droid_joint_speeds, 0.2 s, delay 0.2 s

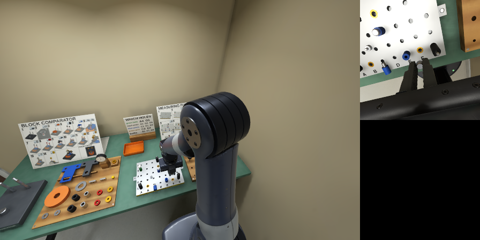R joints -16 23 115 -1 42 16, 365 87 76, 0 -1 -100, 1 -100 1, 13. Torso joints 545. Base. Camera 24 132 706, 76 -20 -61, -25 -97 0

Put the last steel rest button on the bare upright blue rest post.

[-0.06, 0.16, 0.01, 0.00, -0.17, 0.06, 1.00, 0.000, 0.000, 0.000, 0.00]
